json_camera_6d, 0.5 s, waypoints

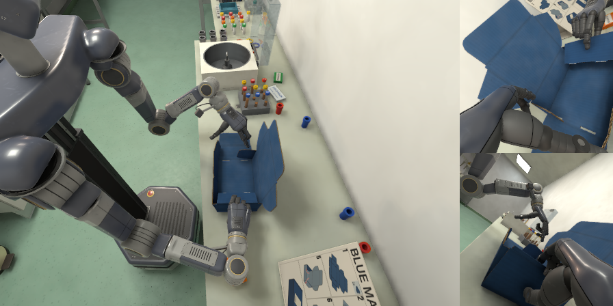R 18 192 818, 6 -14 99, 4 -99 -14, 23, tips 15 20 124, 15 74 125, 6 43 74, -10 40 66, -22 39 59. L 27 -59 929, 12 63 77, -79 -41 46, 96, tips 81 28 94, 21 -108 123, 4 -70 108, -10 -41 66, -21 -39 60. Base. Camera 838, 0 -57 -82
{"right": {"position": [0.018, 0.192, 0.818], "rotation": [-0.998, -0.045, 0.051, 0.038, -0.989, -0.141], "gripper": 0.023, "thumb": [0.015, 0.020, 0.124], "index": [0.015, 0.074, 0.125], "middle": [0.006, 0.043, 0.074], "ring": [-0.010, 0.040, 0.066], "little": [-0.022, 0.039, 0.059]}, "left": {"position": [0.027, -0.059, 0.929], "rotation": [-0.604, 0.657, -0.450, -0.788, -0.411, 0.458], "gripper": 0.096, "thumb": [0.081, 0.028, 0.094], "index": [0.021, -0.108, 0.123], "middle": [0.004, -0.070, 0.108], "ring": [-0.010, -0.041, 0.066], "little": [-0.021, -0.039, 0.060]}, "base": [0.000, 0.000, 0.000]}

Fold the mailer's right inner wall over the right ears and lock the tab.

{"right": {"position": [0.017, 0.195, 0.828], "rotation": [-0.998, -0.052, 0.036, 0.047, -0.990, -0.130], "gripper": 0.008, "thumb": [0.015, 0.020, 0.124], "index": [0.016, 0.064, 0.124], "middle": [0.006, 0.042, 0.076], "ring": [-0.010, 0.040, 0.066], "little": [-0.021, 0.039, 0.060]}, "left": {"position": [0.026, -0.051, 0.928], "rotation": [-0.441, 0.739, -0.510, -0.889, -0.278, 0.365], "gripper": 0.096, "thumb": [0.081, 0.028, 0.094], "index": [0.021, -0.105, 0.124], "middle": [0.004, -0.083, 0.113], "ring": [-0.010, -0.041, 0.066], "little": [-0.021, -0.039, 0.060]}, "base": [0.000, 0.000, 0.000]}
